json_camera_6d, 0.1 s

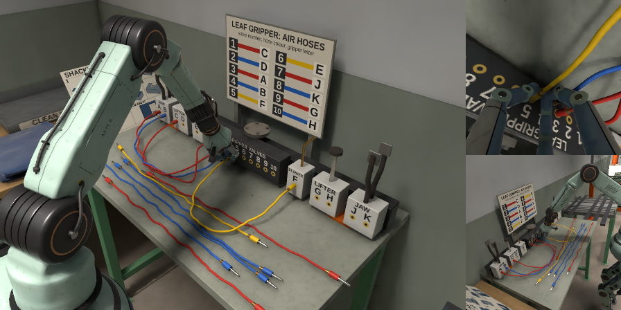R -14 6 1273, 33 57 75, -77 -30 56, 4, tips 0 -16 146, 5 6 143, -2 7 142. Base. Camera 752, 0 -84 -54
{"arm": {"position": [-0.014, 0.006, 1.273], "rotation": [-0.546, 0.766, -0.340, -0.770, -0.299, 0.564], "gripper": 0.004, "thumb": [0.000, -0.016, 0.146], "index": [0.005, 0.006, 0.143], "middle": [-0.002, 0.007, 0.142]}, "base": [0.000, 0.000, 0.000]}

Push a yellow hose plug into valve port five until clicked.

{"arm": {"position": [-0.005, 0.000, 1.282], "rotation": [-0.554, 0.767, -0.324, -0.764, -0.315, 0.563], "gripper": 0.028, "thumb": [0.000, 0.016, 0.126], "index": [-0.022, -0.013, 0.116], "middle": [0.023, -0.013, 0.116]}, "base": [0.000, 0.000, 0.000]}
